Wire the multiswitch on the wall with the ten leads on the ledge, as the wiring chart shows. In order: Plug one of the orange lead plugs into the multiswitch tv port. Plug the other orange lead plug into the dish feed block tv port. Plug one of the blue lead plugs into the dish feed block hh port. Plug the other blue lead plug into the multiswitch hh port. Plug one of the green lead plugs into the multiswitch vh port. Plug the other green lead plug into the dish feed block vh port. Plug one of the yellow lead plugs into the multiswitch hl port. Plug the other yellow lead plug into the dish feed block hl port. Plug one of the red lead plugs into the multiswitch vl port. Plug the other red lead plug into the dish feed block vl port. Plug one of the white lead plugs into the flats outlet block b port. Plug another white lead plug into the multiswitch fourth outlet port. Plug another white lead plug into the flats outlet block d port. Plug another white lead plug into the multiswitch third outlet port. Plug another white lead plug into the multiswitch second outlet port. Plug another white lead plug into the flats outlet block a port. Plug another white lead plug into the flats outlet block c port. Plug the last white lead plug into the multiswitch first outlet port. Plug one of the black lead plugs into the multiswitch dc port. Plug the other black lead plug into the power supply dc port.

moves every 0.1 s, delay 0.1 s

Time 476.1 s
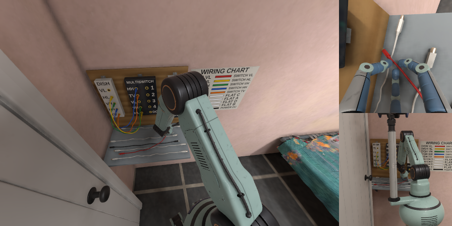C544 R500672388515578560481562424014t500485646i512507647m487508647e511544317 E475543

Rt500504500m504498500
Rt500503499i495498498m504498498
Rt500509496i487493493m512493493
Rt500502499i496498498m504497498
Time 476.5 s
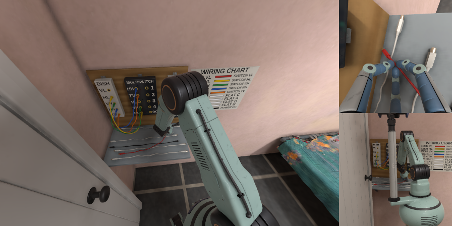C544 R500672388515578560481562424005t500489646i509505647m491506646e511544317 E475543

Rt500506497i490495494m510495495
Rt500510495i484492490m516492490
R500501500t500499500i497500499m502500499
Rt500502499i492498496m507498496
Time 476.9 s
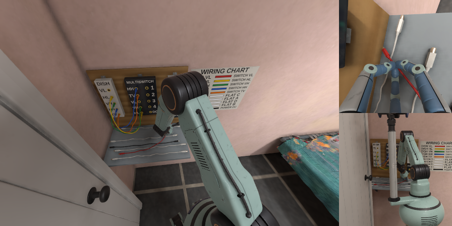C544 R500672387515578560481562424000t500494644i507502645m493503645e511544317 E475543

R500501500t500503498i489496494m509496495
R500501500t500505498
R500501500t500505498i488495493m511495494
hold
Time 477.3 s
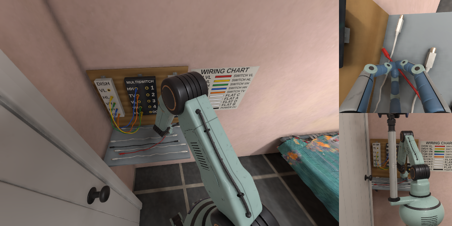C544 R500672387515578560481562424000t500493644i507502646m492503645e511544317 E475543

Rt500504498i489496494m510496495
Ri490496495m509497496
Rt500503499i491497495m508497496
Rt500502499i491497496m507498496
Ri492498497m506498497
R500499501t500501500i494499497m505499498
R500496500t500500501i495499497m504499498
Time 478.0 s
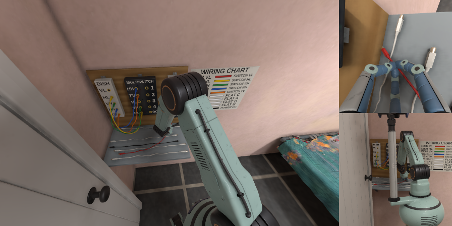C544 R500672387515578560481562424000t500493644i507502646m492503646e511544317 E475543

R500494500t500499501i495499498
R500493500i496499498m503499499
R500495500t500498501i501502500m500502501
Ri501503500
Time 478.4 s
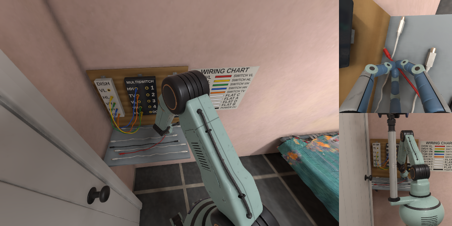C544 R500670388515578560481562424002t500492646i508503647m491504646e511542316 E475543

R500499500
hold
Ri498501499
Rt500497500i500502499m499501499
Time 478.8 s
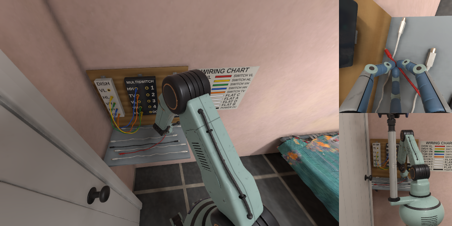C544 R500669387515578560481562424005t500491646i510506647m491506647e511542316 E475543

Rt500491500i507505499m492504499
Ri508506499m491505499
R500502500i507503500m493503500
R500506500i502500501m498501501
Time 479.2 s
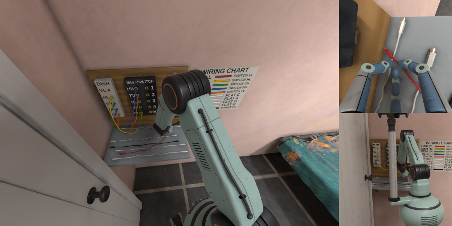C544 R500669387515578560481562424019t500483646i515510646m485509646e511542316 E475543

R500506500
R500504500
R500502500
hold
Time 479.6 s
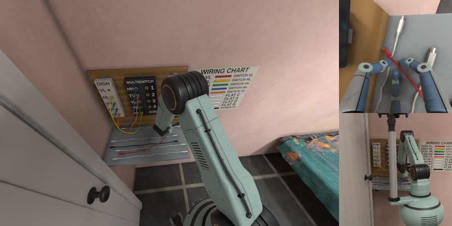C544 R500671387515578560481562424021t500482646i516509647m484509647e511544317 E475543

Rt500502500i498499500m503498500
R500501500t500505500i495497500m505497500
hold
Rt500505500i495497500m505497499
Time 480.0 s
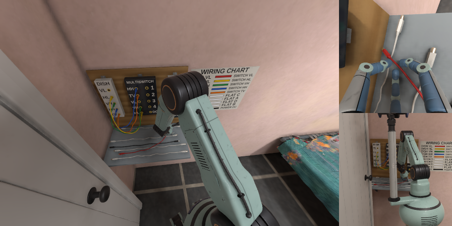C544 R500672387515578560481562424015t500485646i513508647m487508647e511544317 E475543

Rt500505500i495497499m505497499
Rt500505500i495497500m505497500
Rt500505500i495497500
Rt500505500i495497500m505497500
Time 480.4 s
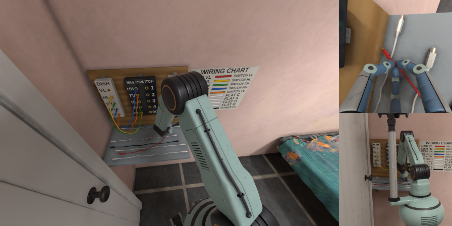C544 R500672387515578560481562424004t500491647i509505647m491505647e511544317 E475543

Rt500505500i493497499m506497499
Rt500505500i492496499m507496499
R500501500t500506499i491496498m508496498
Rt500504498i492496496m507497496
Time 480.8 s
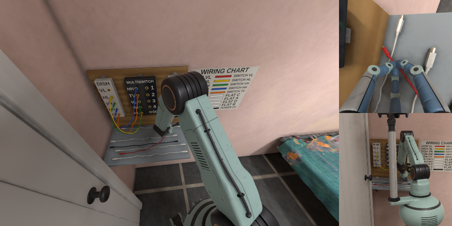C544 R500672387515578560481562424001t500493648i508504650m492504649e511544317 E475543

R500501500t500514492i481490487m520490487
R500502501t500525484i468482474m532483474
Rt500532476i459477459m541478460
R500501500t500532476i459477458m540478459
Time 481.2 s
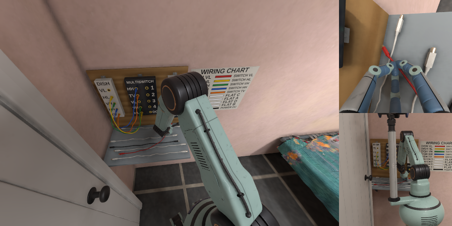C544 R500672388515578560481562424000t500496647i506503649m494503648e510544317 E475543

hold
hold
hold
R500499500499501499500
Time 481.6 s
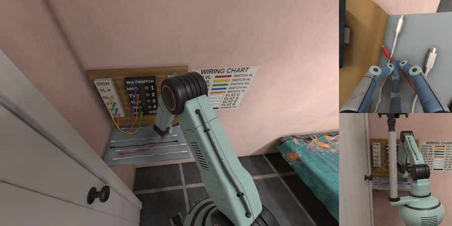C544 R500672388515578561481562424000t500496647i506503649m494504648e510544318 E475543

R499496499499502499500
R497494497500504500500
R495493494501506500500
R491496489501509500500
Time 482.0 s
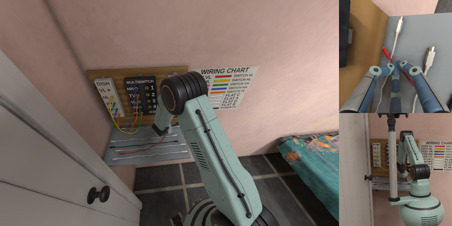C544 R499670387519578559477562425000t500497646i506504649m494504648e509543316 E475543

R488498485500512501500
R487500484500513501500
R487501484500513501500
R489502485500512501500
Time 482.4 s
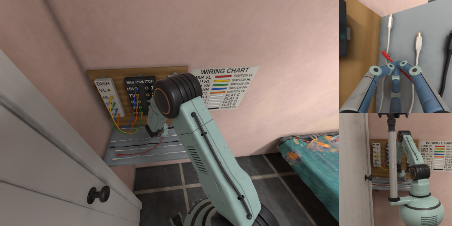C544 R494670380528578556464562431000t500497646i506504649m494504648e503544313 E475543

R490502487500511500500
R493503492499508499500
R497505497499504499500
hold
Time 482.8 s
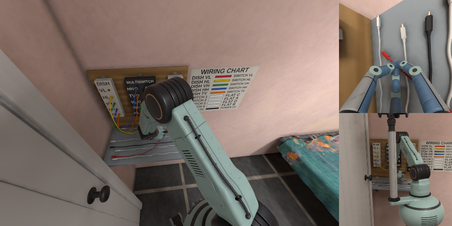C544 R491671375536578551455562436000t500497646i506504649m494504648e500547312 E475543

R500501500500501500500
hold
hold
hold
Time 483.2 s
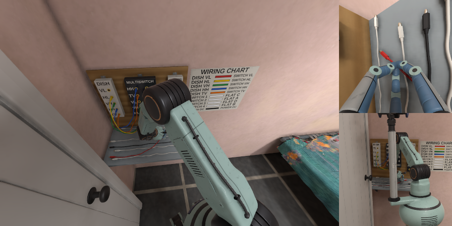C544 R491671375536578551454562437000t500497646i506504649m494504648e499547312 E475543

Rt500530477i461477459m539477460
Rt500521484i469481471m530481472
Rt500503495i489493489m510493490
Rt500489500i505502497m494502498
Rt500488501i508504498m492504499
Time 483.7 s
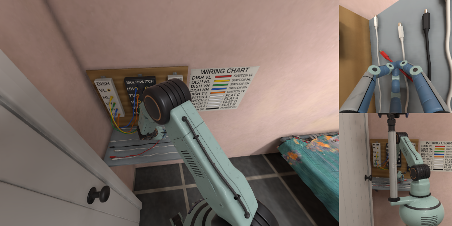C544 R491671375536578551454562437000t500494645i507503647m493504647e499547312 E475543

Rt500487502i508506500m492505500
Rt500495501i505504500
Ri502502500m498501500
Rt500499500i502502501m499501500
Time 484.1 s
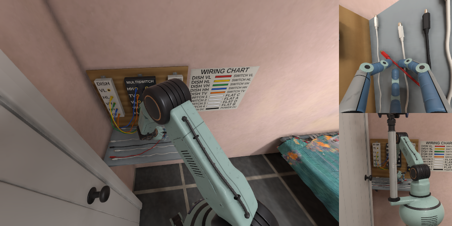C544 R491671375536578551454562437017t500484647i514508646m485508647e499547312 E475543

R500498500i502502501
R501495500t500496500i505504501m497502500
R501493500501499500500i504503500
R501493501i502501500
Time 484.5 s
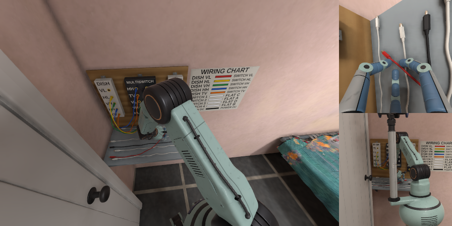C544 R491669375536578551455563437023t500480647i517510647m484509646e500545311 E475543

R505493505502498499500
R509493511503498498500
R513494515503497497500
R514496516504497497500
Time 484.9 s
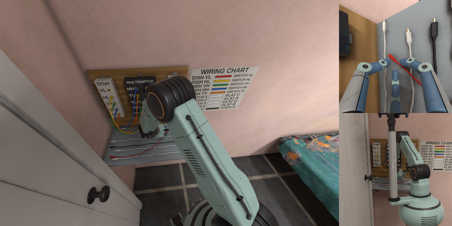C544 R495666380536575555458566437025t500480647i518511647m483510647e502544312 E475543

R512497513504497497500
R508498509503497498500
R505499505
hold
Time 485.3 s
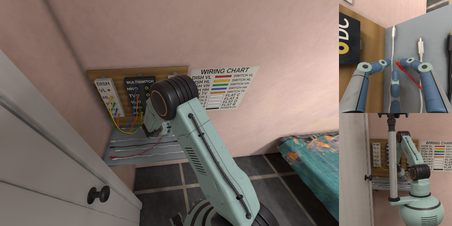C544 R499665384536572559463570439025t500480647i518510647m483510647e504545313 E475543

hold
hold
R497504502498500501500
R495508503496499502500
R495510504496499502500
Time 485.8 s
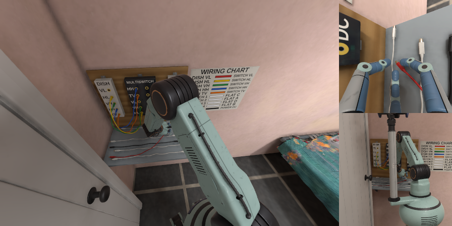C544 R498667385535573558462568437025t500480647i518510647m483510647e504545314 E475543

R496510503496499502500
R497509501
R499507500t500505500i496497500m504498500
R500505500
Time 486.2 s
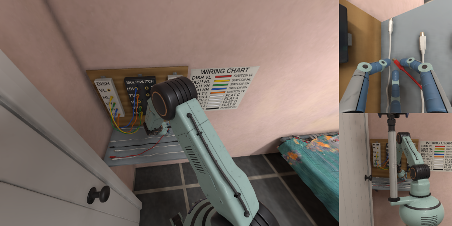C544 R496671385533577555461564434025t500480647i518510647m483510647e503548316 E475543

R500503500t500505500i495497500m504498500
Rt500505500i495497500m504497500
R500501500t500505500i495497500m504497500
Rt500505500i495497500m504497500
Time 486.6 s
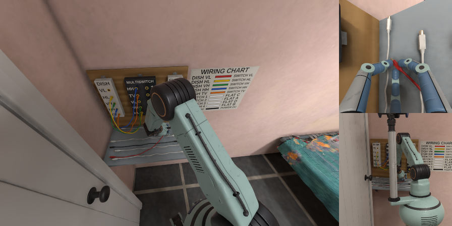C544 R496672385533577555461564434013t500486647i513507647m487507647e503548316 E475543

Rt500505500i499500500m500501500
Rt500505500i500501499m500501499
Rt500505500
Rt500505497i489495495m510495495
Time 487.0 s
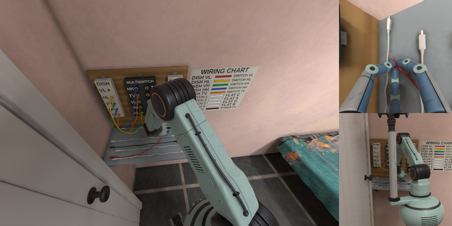C544 R496672385533577555461564434008t500492647i512506647m487507647e503548316 E475543

Rt500507495i484492492m515492493
Rt500503497i491495496m509496497
hold
Rt500503498i491497496m508498496
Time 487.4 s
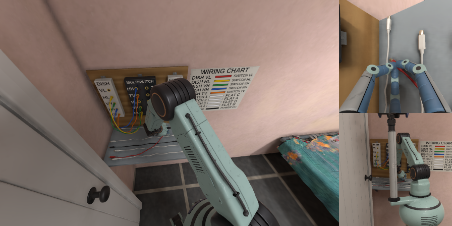C544 R496672385533577555461564434001t500494645i509504646m490504646e503548316 E475543

hold
hold
Rt500504498i491496495m508497496
Rt500505498i490496495m509497496
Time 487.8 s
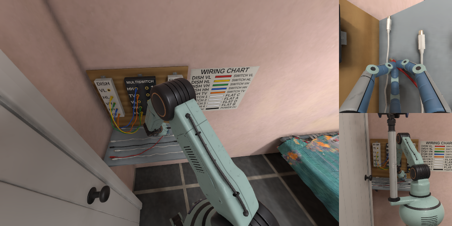C544 R496672385533577555461564434001t500494645i509503646m490504646e503548316 E475543

Rt500506497i489495494m511496495
Ri488495494
R500500500t500501498i493498496m507498496
R500499500t500493500i501502499m499503499
R500498500t500488501i506506500m494506500
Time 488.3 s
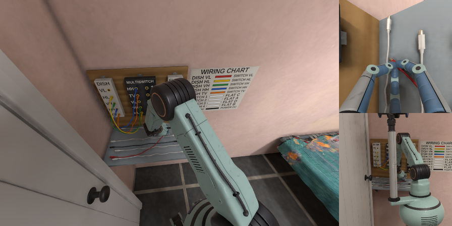C544 R496672385533577555461564434001t500494645i509503646m490503646e503548316 E475543

Rt500489502i507507501m493506501
Ri507506501m494505501
Ri503502501m497502501
hold
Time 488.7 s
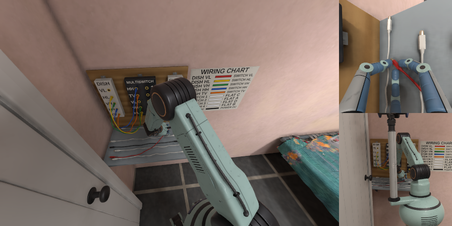C544 R496671385533577555461564434020t500482647i516510646m484509646e503548316 E475543

hold
hold
R500499501m501500500
R500499502
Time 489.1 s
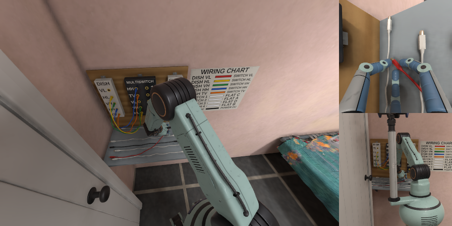C544 R496671385533577555461564434021t500482647i516509647m483510647e503548316 E475543

hold
hold
hold
R501501499t500506500i496497500m504497500
hold
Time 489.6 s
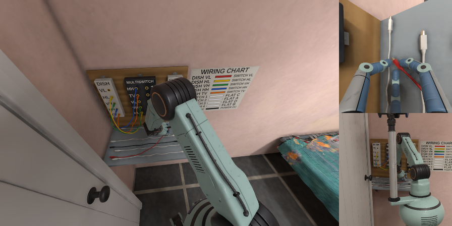C544 R496671386533577555461564434021t500482647i516509647m484509646e503548316 E475543

Rt500506500i495497500m504497500
Rt500506500i495497500m504497500
Rt500506500i495497500m504498500
Rt500506500i499500500m501500500
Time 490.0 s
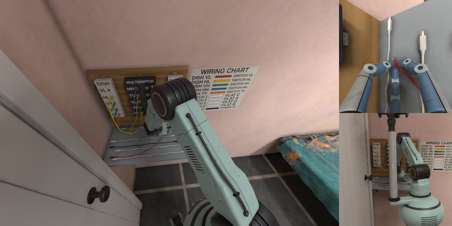C544 R497671386533577555461564434008t500490647i511506647m488506647e503548316 E475543

Rt500502499i497499498m503499499
Rt500507495i487494492m512494493
Rt500516489i475486482m525487483
Rt500525481i466481470m534482470
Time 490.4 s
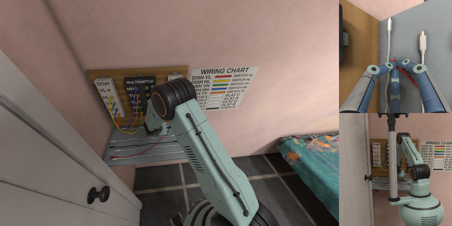C544 R497671386533577555461564434001t500495645i509504646m490504646e503548316 E475543

Rt500519487i471485477m528485477
Rt500524481i465482467m534482468
Rt500523482
hold
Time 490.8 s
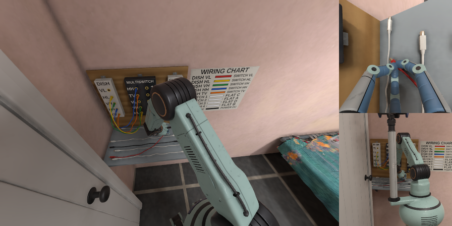C544 R497671386533577555461564434000t500498643i509503646m491503646e503548316 E475543

hold
R500496500
R500491499500501501500
R502481499501501502500
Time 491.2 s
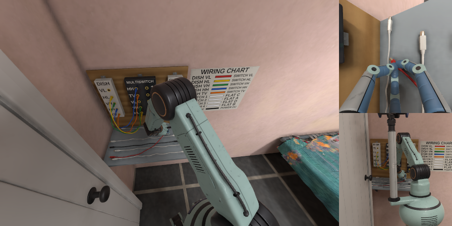C544 R497670386533577555461564434000t500498643i509503646m491503646e504547315 E475543

R504471498502502502500
R508461496503505504500
R511454494504506506500
R514450493504507507500
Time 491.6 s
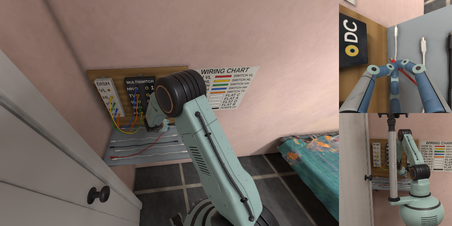C544 R499656384531576557454564439000t500498643i509503646m491503646e511535307 E475543

R515449492505508508500
R515448492505508508500
R514448492505507508500
R514449492506506509500
